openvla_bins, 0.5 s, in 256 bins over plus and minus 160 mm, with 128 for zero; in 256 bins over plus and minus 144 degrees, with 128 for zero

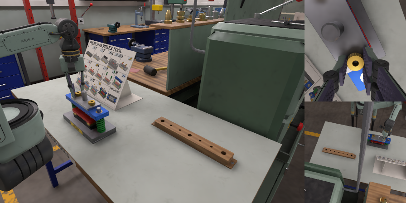R -311 -44 795, -2 88 47, -95 12 -27, 23. Base. Camera 485, 2 -88 -47

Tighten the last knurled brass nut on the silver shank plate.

128 128 129 127 174 152 0 128 128 128
